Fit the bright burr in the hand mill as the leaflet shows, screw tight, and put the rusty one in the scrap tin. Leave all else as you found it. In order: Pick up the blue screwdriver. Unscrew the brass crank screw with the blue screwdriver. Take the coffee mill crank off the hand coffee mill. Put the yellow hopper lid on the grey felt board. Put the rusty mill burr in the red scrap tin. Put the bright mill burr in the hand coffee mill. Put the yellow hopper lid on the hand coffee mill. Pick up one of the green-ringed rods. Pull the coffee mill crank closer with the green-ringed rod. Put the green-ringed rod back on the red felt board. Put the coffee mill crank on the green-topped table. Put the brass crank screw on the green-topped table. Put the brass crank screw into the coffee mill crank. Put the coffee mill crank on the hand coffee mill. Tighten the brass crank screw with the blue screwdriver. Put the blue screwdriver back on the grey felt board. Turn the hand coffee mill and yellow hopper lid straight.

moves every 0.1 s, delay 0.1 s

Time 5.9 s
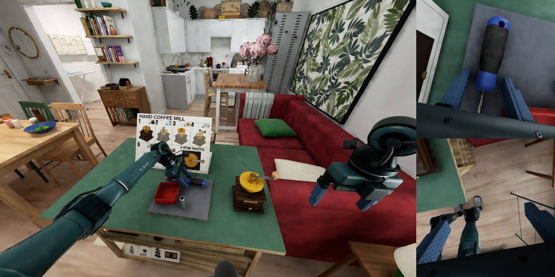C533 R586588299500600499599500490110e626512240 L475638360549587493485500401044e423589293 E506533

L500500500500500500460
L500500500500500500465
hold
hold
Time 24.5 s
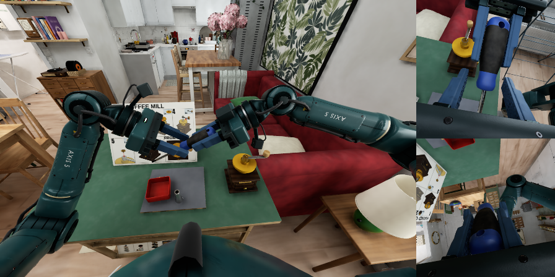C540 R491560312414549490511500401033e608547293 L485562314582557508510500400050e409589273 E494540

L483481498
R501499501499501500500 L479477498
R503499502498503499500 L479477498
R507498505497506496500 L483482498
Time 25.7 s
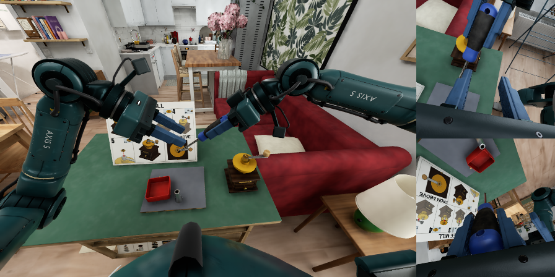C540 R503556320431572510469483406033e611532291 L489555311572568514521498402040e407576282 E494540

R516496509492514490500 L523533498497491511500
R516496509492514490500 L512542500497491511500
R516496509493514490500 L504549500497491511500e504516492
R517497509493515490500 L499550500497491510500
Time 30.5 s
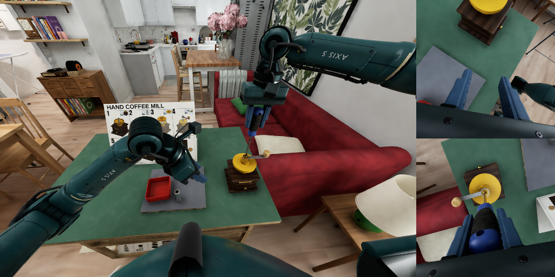C540 R536563336499600498400499496032e599517297 L495590311545587522544500410040e411584279 E494540

R501506500500465500500
R501506500500455500500
R501505500500452499500
R501505500500451499500
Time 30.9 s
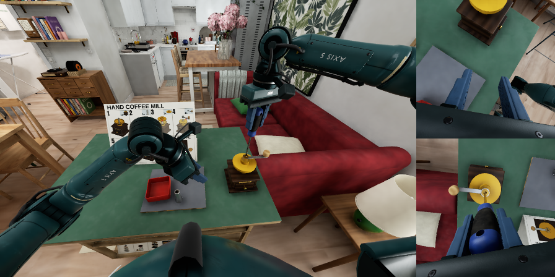C540 R537563336501600498418499442033e599520298 L495590311545587522544500410040e411584279 E494540

R501505500500452500500
R501504501500452500500
R500504501500452500500
R500505501500452500500
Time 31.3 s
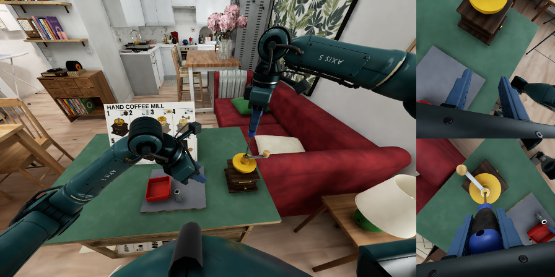C540 R537563336502600499474499403033e599522298 L495590311545587522544500410040e410584279 E494540

R500504500500452500500
R500504500500451500500
R500505500500451501500
R500504500500452501500
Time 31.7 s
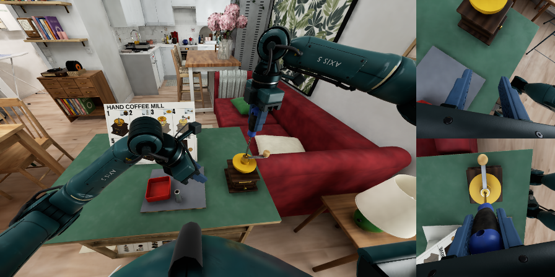C540 R537563336502600500542499409033e599524299 L495590311545587522544500410040e411584279 E494540

R499504500500452501500
R499504501500452500500
R499505500500452500500
R499505500499452501500
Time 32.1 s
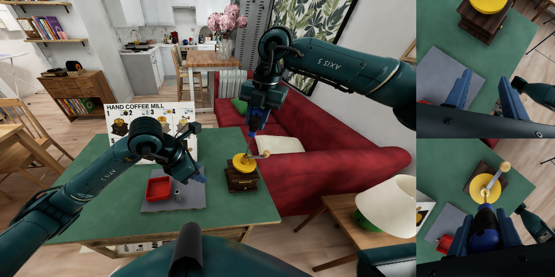C540 R537563336502600502590499457033e599526299 L495590311545587522544500410040e411584279 E494540

R499504500499452501500
R499504500499452501500
R499505500499451501500
R499505499499451501500
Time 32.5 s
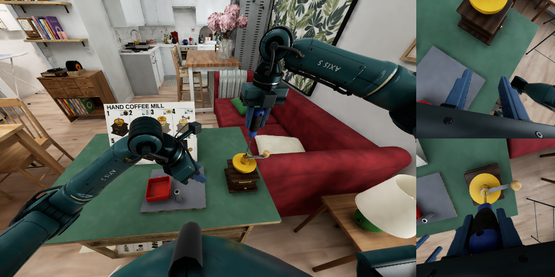C540 R537563337500600502597499524032e599529300 L495590311545587522544500410040e411584279 E494540

R499505499499459501500
R499505499499477501500
hold
hold
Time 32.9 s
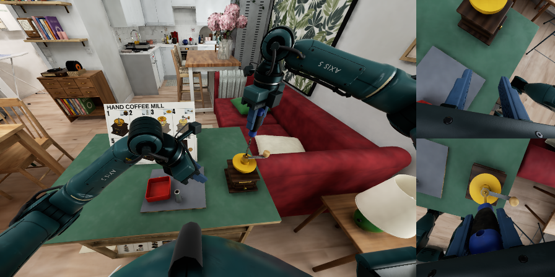C540 R537563337500600502582499558032e600530300 L495590311545587522544500410040e411584279 E494540

R500498500499500500500
R499496499499503500500
R499495499498522501500e501488497
R500498499499544501500e501487497
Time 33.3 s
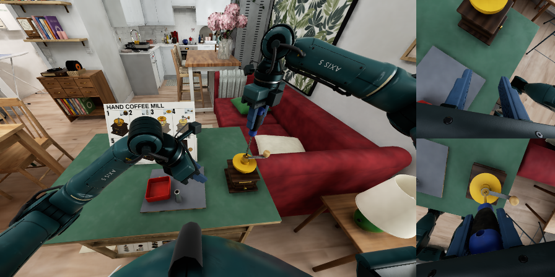C540 R536562336499600501588500547032e599528299 L495590311545587522544500410040e411584279 E494540

R501499500499555500500
R500500500499557500500
R500500500499557501500e501495498
R500500500499557501500
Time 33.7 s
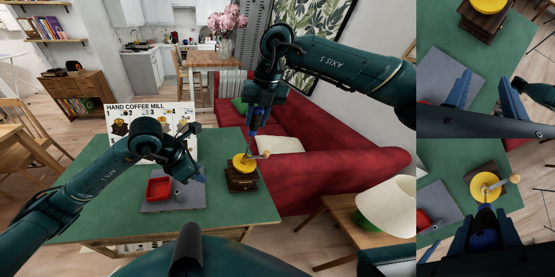C540 R537562336500600500595500468032e600525299 L495590311545587522544500410040e411584278 E494540

R500499500499557500500
R500500500498557500500e499493499
R500500500499557500500
R500499500499557500500
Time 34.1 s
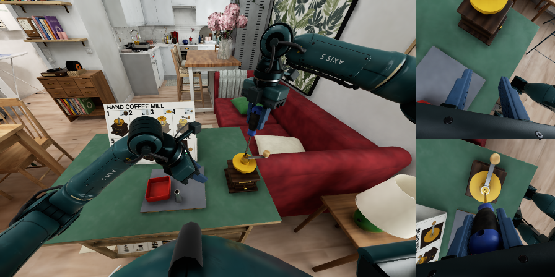C540 R537562336500600499540500408032e600523298 L495590311545587522544500410040e411584279 E494540

R500500499499557501500
R499500500499557501500
R500500500499557500500e501493497
R500499500499557500500
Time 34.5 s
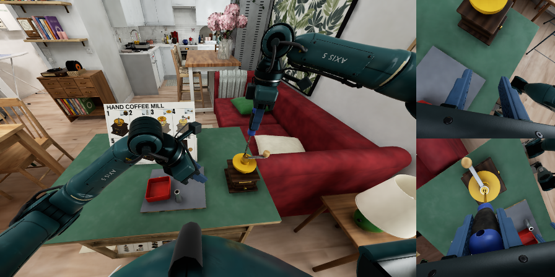C540 R536562336498600499459499409032e600521297 L495590311545587522544500410040e410584278 E494540

R500499500499558500500
R500500500499558500500
R500500500498557500500
R500500500499557501500e501493497
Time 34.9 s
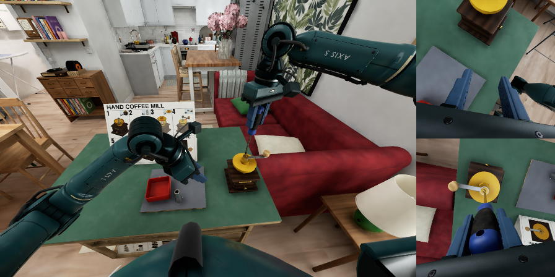C540 R536562336498600499405498469032e600519296 L495590311545587522544500410040e411584279 E494540

R500500500499557500500
R500499500499557500500
R500499500499557500500
R500500500499557501500e499491497
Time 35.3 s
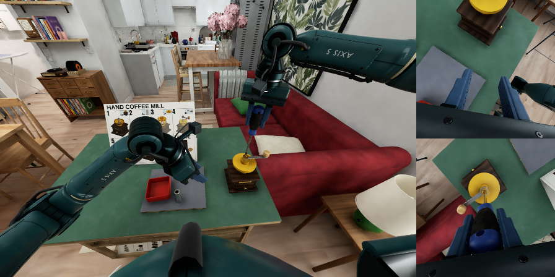C540 R537562336498600500413498550032e600516295 L495590311545587522544500410040e411584279 E494540

R500500500499557501500
R500499500498554500500
R500500500499534500500
R500500501500513500500
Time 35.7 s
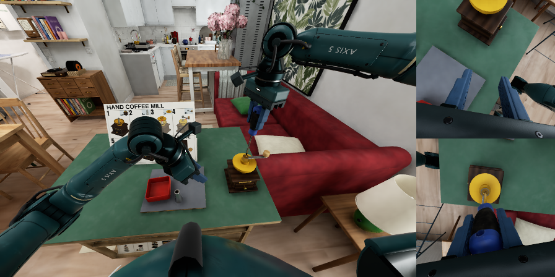C540 R536562336498600501466498594032e600513294 L495590311545587522544500410040e411584279 E494540

hold
hold
R500500499
hold
R501503499
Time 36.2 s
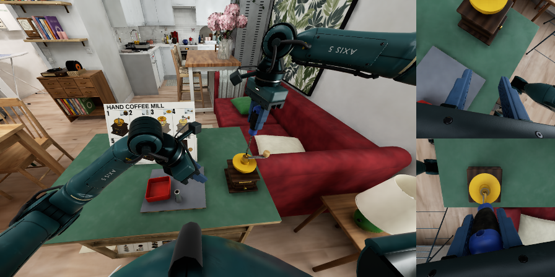C540 R537562336498600501468498595032e600513294 L495590311545587522544500410040e411584279 E494540

R500506499500497500500
R500505500500477500500
R500503500501456499500
R500503500501445499500e500505502
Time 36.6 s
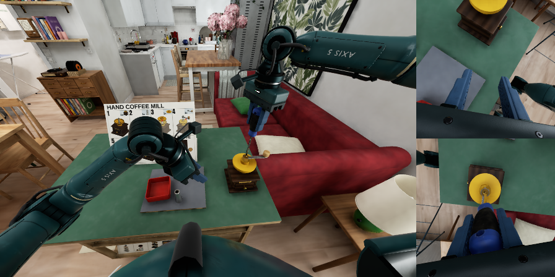C540 R537563336498600501440498580032e601515295 L495590311545587522544500410040e411584279 E494540

R500502500501443499500
R501502500501442499500
R501502501501442500500
R501502501501442500500
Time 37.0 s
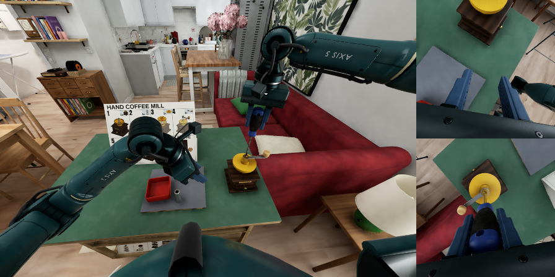C540 R537563336498600500400498509032e601518296 L495590311545587522544500410040e411584279 E494540

R500503501502442500500e501505501
R500503501502443499500
R499503501502443500500
R500503501502442500500
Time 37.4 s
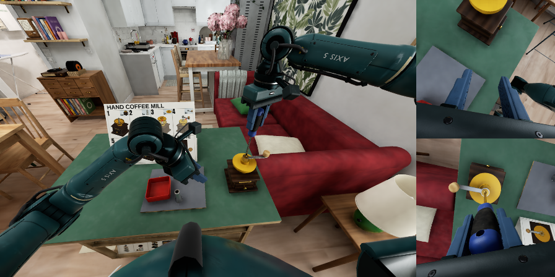C540 R537563336500600500426500433032e600520297 L495590311545587522544500410040e411584279 E494540

R500503501502442500500
R499503501502442500500e502504500
R499503502501442500500
R499503502501442501500
